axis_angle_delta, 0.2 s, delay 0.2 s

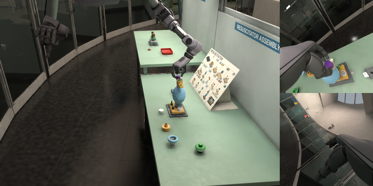R 450 -343 611, 69 -31 -66, 71 12 69, 96, tips 15 -12 123, 26 105 124, 5 106 125, -16 106 122, -40 102 103. L 224 458 249, -1 1 -100, 15 99 1, 34, tips 15 -22 124, 23 -71 126, 5 -71 125, -11 -40 65, -27 -38 59. Base. Camera 1561 -400 916, -82 35 -45, 40 91 -2

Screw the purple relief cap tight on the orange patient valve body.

right position: 0.0 0.0 0.0; rotation: -0.66 -0.18 -0.73 0.1; thumb: 0.0 0.0 0.0
left position: 0.1 -0.1 0.0; rotation: 0.00 -0.01 1.00 49.1; gripper: 3.3; thumb: 0.0 0.0 0.0; index: 0.0 0.0 0.0; middle: 0.0 0.0 0.0; ring: 0.0 0.0 0.0; little: 0.0 0.0 0.0
base: 0.0 0.0 0.0
